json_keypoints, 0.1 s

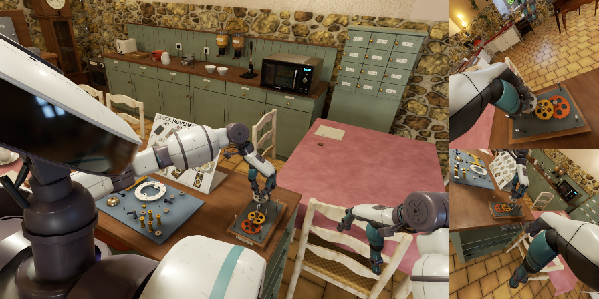R 496 -456 251, -1 -1 -100, 87 50 -1, 119, tips 21 -14 152, 30 130 154, 6 130 155. L 745 -144 160, -2 -3 -100, 3 100 -3, 2, tips 21 -46 153, 34 -68 155, 9 -68 155. Base. Camera -108 -245 837, 83 25 -50, 30 -95 3
{"right": {"points": [496.3, -455.1, 371.0, 435.4, -490.4, 251.6, 555.9, -421.1, 250.5], "thumb": [21.3, -13.6, 151.9], "index": [29.9, 129.6, 153.6], "middle": [5.7, 130.3, 154.5]}, "left": {"points": [747.2, -140.5, 280.0, 745.4, -133.4, 159.7, 744.8, -155.1, 160.4], "thumb": [21.4, -45.8, 153.3], "index": [33.9, -67.6, 155.1], "middle": [9.2, -68.1, 154.6]}, "base": [0.0, 0.0, 0.000]}

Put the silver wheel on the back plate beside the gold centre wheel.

{"right": {"points": [495.9, -455.1, 370.9, 435.1, -490.2, 251.3, 555.7, -421.0, 250.6], "thumb": [21.2, -13.5, 151.9], "index": [30.0, 129.5, 153.6]}, "left": {"points": [752.9, -167.0, 264.0, 752.0, -161.0, 143.7, 751.5, -180.9, 144.4], "thumb": [22.2, -50.5, 151.4], "index": [32.9, -64.0, 153.9], "middle": [9.1, -65.4, 153.4]}, "base": [0.0, 0.1, 0.000]}
